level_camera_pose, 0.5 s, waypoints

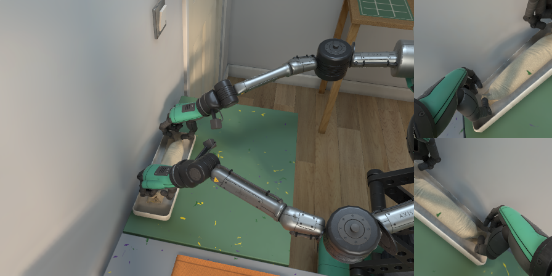R -77 799 834, -21 98 4, -98 -22 4, 13, tips 17 27 106, 17 67 108, 6 43 74, -10 40 66, -21 40 59. L -121 802 625, -20 98 4, 91 20 -37, 14, tips 17 -26 106, 17 -67 108, 6 -43 74, -10 -40 66, -21 -39 60. Base. Camera 834, 2 69 72, 100 -2 0
R481700459479598504402478504013t500500500i500500500m500500500r500500500l500500500 L470701406480598504591520463014t500500500i500500500m500500500r500500500l500500500 B500500500

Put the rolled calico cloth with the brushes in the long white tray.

R499681462483598503402483504016t500498500i500503500m500500499r500500499l500500501 L485682396484599503592516463018t499502500i499498500m500500499l500499499
